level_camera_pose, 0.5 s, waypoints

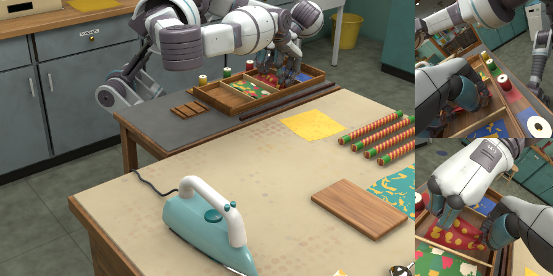R 276 769 1713, -15 98 -9, 81 17 55, 0, tips 21 51 152, 29 68 154, 6 65 153. L 218 767 1806, -19 98 -5, 80 19 57, 0, tips 22 -51 152, 30 -68 154, 6 -63 152. Base. Camera 808, 0 51 86, 100 0 0
R569692678485598491581517555000t500500500i500500500m500500500 L554692702481598495580519557000t500500500i500500500m500500500 B500500500

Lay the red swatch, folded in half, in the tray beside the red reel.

R570692679485598491582517555000t503518493i500485494m500496498 L556692703481598495581519555000t502482493i499514494m500503499
